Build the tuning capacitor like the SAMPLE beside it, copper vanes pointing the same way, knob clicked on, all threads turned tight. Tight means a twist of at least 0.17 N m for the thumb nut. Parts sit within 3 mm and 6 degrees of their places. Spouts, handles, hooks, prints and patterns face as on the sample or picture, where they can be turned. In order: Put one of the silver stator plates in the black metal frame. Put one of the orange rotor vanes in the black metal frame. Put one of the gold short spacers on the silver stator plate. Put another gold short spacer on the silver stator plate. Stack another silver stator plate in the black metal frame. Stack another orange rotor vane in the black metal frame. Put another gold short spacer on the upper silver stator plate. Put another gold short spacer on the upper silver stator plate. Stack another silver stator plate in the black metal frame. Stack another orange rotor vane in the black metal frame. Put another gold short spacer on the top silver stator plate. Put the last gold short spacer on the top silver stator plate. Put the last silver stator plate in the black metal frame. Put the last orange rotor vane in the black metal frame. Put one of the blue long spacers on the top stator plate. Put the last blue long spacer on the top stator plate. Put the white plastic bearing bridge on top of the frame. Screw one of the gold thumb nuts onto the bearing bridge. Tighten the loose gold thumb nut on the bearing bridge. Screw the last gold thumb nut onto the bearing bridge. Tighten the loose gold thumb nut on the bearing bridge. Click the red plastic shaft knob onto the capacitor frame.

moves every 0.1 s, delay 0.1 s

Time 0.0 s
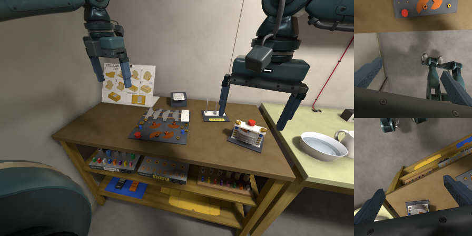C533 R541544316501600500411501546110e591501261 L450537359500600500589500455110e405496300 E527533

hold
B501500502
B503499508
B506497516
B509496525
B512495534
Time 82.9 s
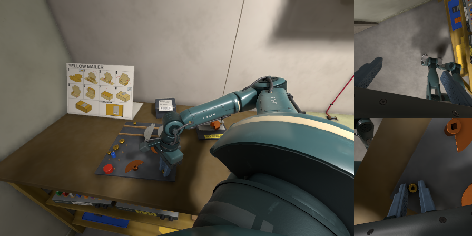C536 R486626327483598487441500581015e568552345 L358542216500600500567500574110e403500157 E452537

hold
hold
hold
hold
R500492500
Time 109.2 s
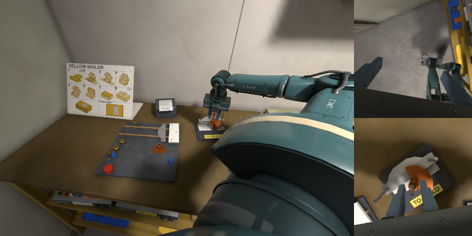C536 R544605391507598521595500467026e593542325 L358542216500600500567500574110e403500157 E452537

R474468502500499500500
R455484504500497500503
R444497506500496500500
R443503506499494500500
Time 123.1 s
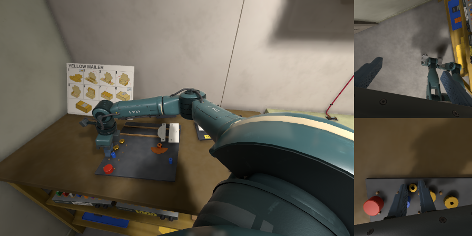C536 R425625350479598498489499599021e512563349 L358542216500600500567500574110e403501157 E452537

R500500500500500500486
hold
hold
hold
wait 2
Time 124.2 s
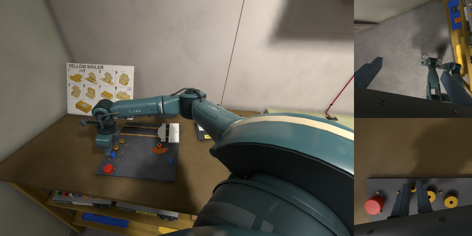C536 R426622350479598498489499599014e513561349 L358542216500600500567500574110e403501157 E452537

R531469511
R543473516
R549479518
R553485518
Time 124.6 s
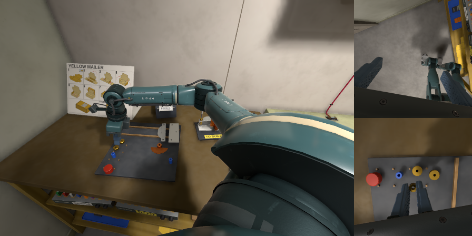C536 R442611356479598499489499599014e529556353 L358542216500600500567500574110e403501157 E452537

R553488518500501500500
R554491519
R554492519499501499500
R554492520
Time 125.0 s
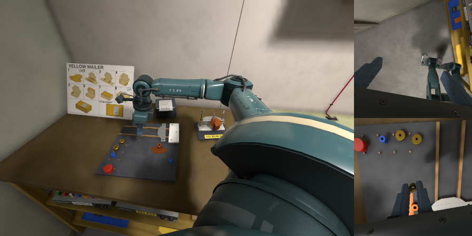C536 R465606364479598498491500600014e551553351 L358542216500600500567500574110e403501157 E452537

R554492519
R554492519500501500500
R554492519
R554492519
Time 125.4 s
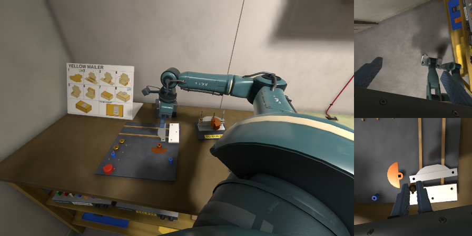C536 R488603372479598498492500600014e570549345 L358542216500600500567500574110e403501157 E452537

R553492519500501500500
R554492520
R554492520500501499500
R554492520500501499500
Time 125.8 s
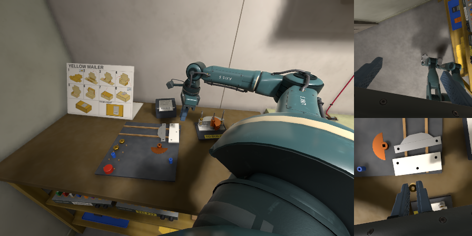C536 R511600380479598499493500600014e583545336 L358542216500600500567500574110e403501157 E452537

R554492519
R554492519500501500500
R554493519e515497486
R554495519e511499488
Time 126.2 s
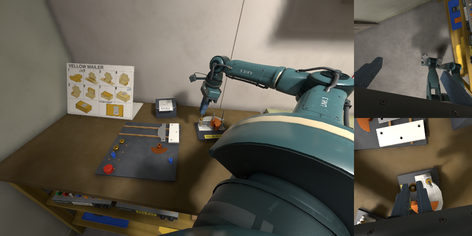C536 R534596388479598499494500600014e591542328 L358542216500600500567500574110e403500157 E452537

R553496519e508499491
R548500517500501499500e505501495
R540503514e503501496
R527506510
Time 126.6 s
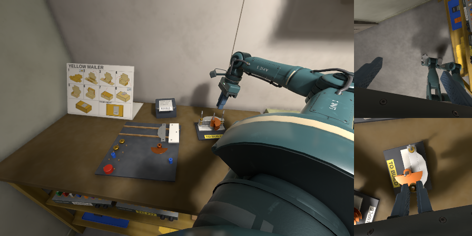C536 R554596395479598499495500600014e593542325 L358542216500600500567500574110e403501157 E452537

R516507506
R506505502
hold
hold
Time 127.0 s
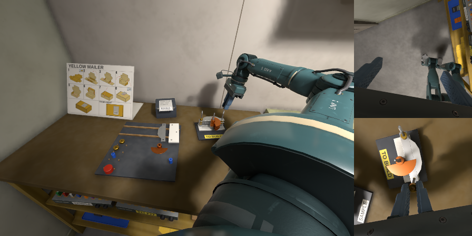C536 R558598397480598499495500600014e593542325 L358542216500600500567500574110e403501157 E452537

R499500500
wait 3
R499502500
R499503500
R499505500
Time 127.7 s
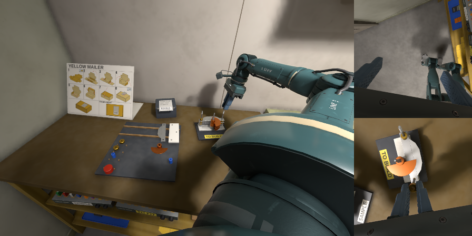C536 R558599397480598499495500600014e593542325 L358542216500600500567500574110e403501157 E452537

R500505500
R500506500
R500506500
R500506501
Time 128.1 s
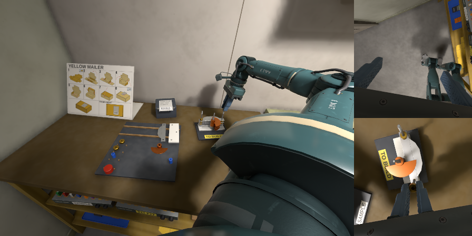C536 R558601397480598499495500600014e593542326 L358542216500600500567500574110e403501157 E452537

R500505500
R500505500
R500506500
R500506500
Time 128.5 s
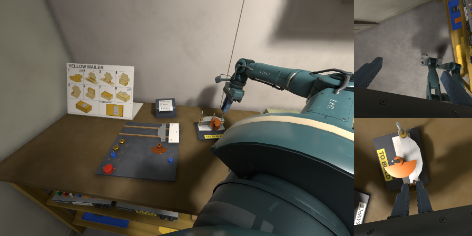C536 R558603397480598499495500600014e593542326 L358542216500600500567500574110e403501157 E452537

R500505500
R500505500
R500505500
hold
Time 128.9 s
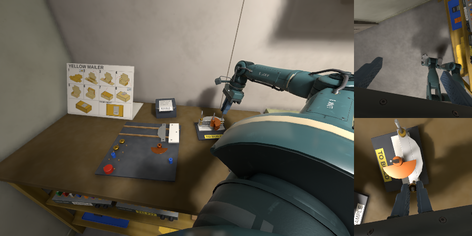C536 R558604397480598499495500600014e593542326 L358542216500600500567500574110e403501157 E452537

R500501500
hold
hold
hold
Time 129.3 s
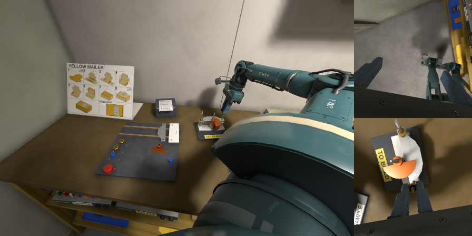C536 R558604397480598499495500600014e593542326 L358542216500600500567500574110e403501157 E452537

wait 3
R501501500
hold
R501501501
hold
R499499501
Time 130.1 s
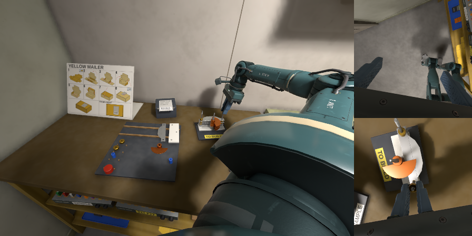C536 R558605397480598498495501600014e593542326 L358542216500600500567500574110e403501157 E452537

R498499501
R498500500
R499500499
hold
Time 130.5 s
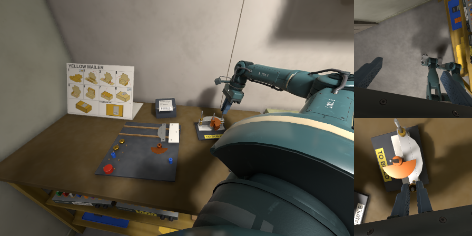C536 R558605397480598499495500600014e593542326 L358542216500600500567500574110e403501157 E452537

R500500499
R500501500
R500502501
R500502501
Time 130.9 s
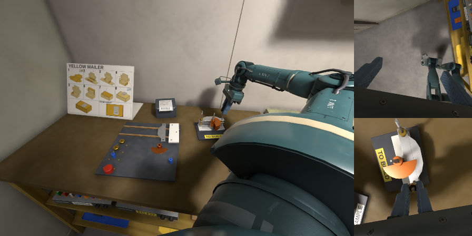C536 R558605396480598499495500600014e593542326 L358542216500600500567500574110e403501157 E452537

hold
hold
R500505500
R500509500
R500512500
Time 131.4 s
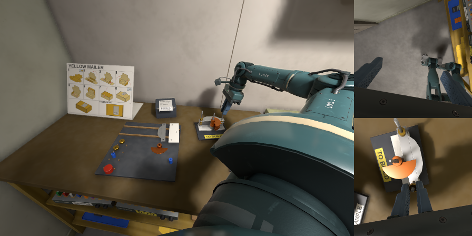C536 R558607397480598499495500600014e593542326 L358542216500600500567500574110e403501157 E452537

R500512500
R500513500
R500512500
R500509500
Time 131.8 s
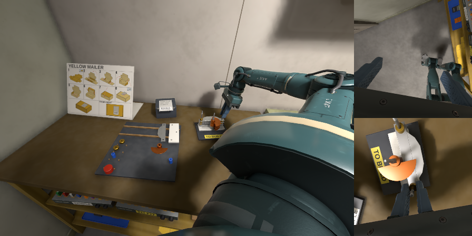C536 R558612396480598499495500600014e592542327 L358542216500600500567500574110e403501157 E452537

R500506500
R500503500
hold
hold
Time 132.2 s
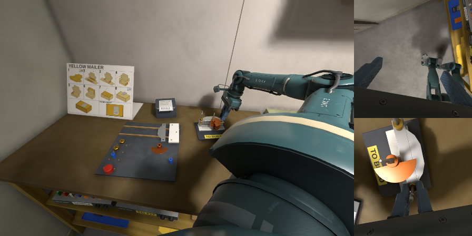C536 R558614396480598499495500600014e592543327 L358542216500600500567500574110e403501157 E452537

R500500500500500500510
R500499500500500500507
R500492500
R500482500
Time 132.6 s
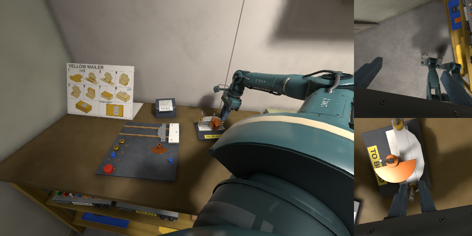C536 R558613396480598499495500600021e592542327 L358542216500600500567500574110e403501157 E452537

R499467500
R495457500500499500500
R478464500500496500500
R459478501500491500513
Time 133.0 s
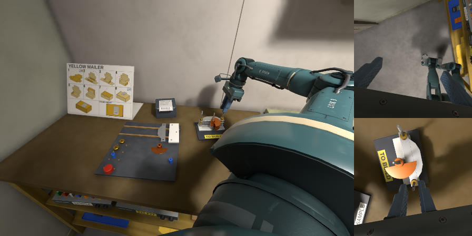C536 R555598397480598499493500600021e592542326 L358542216500600500567500574110e403501157 E452537

R448492501500481500500
R448500501500473500500
R451504500500469500500
R453506500500467500500
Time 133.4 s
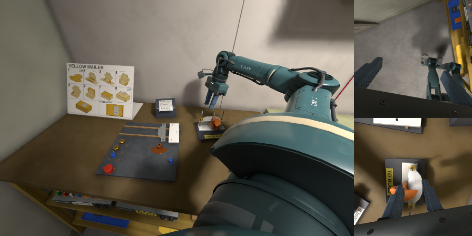C536 R533597397482598492459500591034e582545337 L358542216500600500567500574110e403501157 E452537

R453507500500466500500
R453507500500467500500e462507524
R454508501500467500500e460504521
R454509501500467500500e456506519
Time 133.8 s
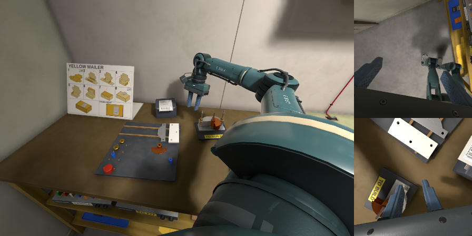C536 R513599397488598484421500562034e566548346 L358542216500600500567500574110e403501157 E452537

R455511500500467500500e456506516
R455514500500467500500
R455517501501468500500
R455521500500470501500
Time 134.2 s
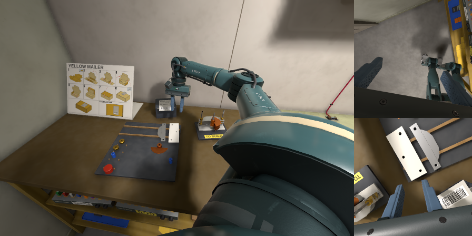C536 R494605398497598480402501518034e546551353 L358542216500600500567500574110e403500157 E452537

R464526500500478500500
R473528500500488500500
R485524501501495500500
R494517501
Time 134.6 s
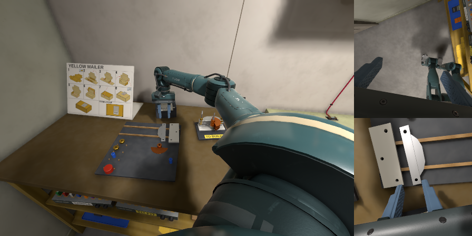C536 R482615398502598480400501496034e532555353 L358542216500600500567500574110e403500157 E452537

R499508500
hold
hold
hold
R500504500
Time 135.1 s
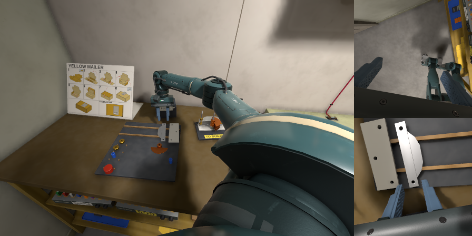C536 R482618398502598480400501496034e531556353 L358542216500600500567500574110e403501157 E452537

R500508500
R500511500
R500512500
R500512500
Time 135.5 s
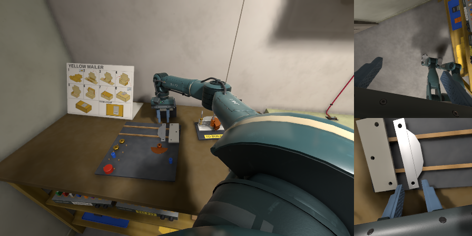C536 R482622398502598480400501496034e531558353 L358542216500600500567500574110e403501157 E452537

R499511500
R500509500
R500506500
hold
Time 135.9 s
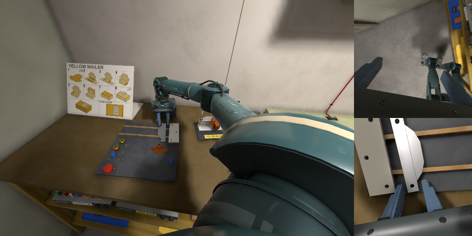C536 R482625398502598480400501496034e530559352 L358542216500600500567500574110e403501157 E452537

hold
R500500500500501500476
hold
hold
hold
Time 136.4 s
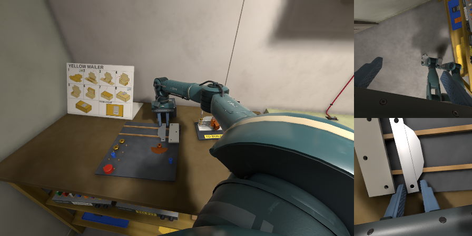C536 R482626398502598480400501496021e530559352 L358542216500600500567500574110e403501157 E452537

hold
hold
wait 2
R500491500
R501480500
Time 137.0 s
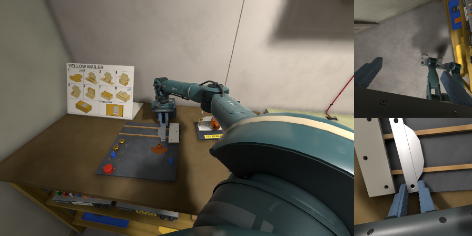C536 R482625398502598480400501496020e530559353 L358542216500600500567500574110e403501157 E452537

R505465500500503500500
R513455500499507500500
R525453500499517500500
R536460499500526500500
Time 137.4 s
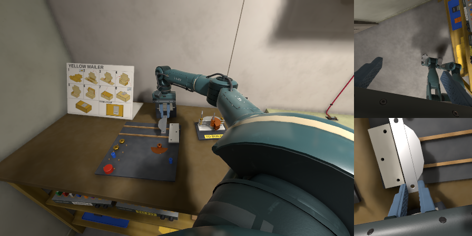C536 R487608398499598480400501509020e539552353 L358542216500600500567500574110e403501157 E452537

R544471500500531500500
R548480500499533500500
R550488500499534500500
R551493499499534500500
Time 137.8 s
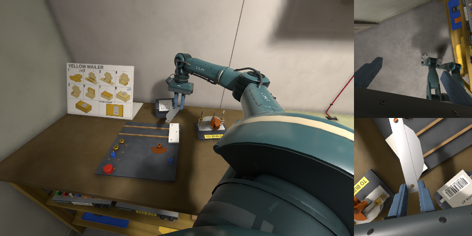C536 R507598398490598483415500553020e560549349 L358542216500600500567500574110e403500157 E452537

R552496499500534500500
R552496500500535500500
R552497500499534500500
R552497500499533500500
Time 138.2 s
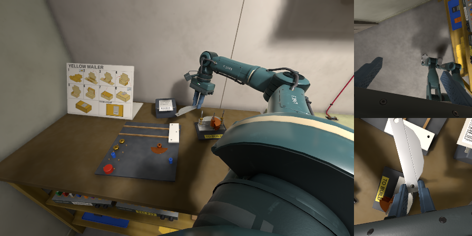C536 R529597397482598490452500587020e579546339 L358542216500600500567500574110e403500157 E452537

R554499499500533499500
R554500499500530499500
R550503499500521500500
R543506500500512500500
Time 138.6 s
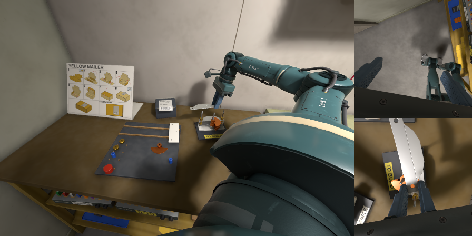C536 R551597397480598498491500600020e591542328 L358542216500600500567500574110e403501157 E452537

R528509500
R515510500
R506507500500500500500
hold
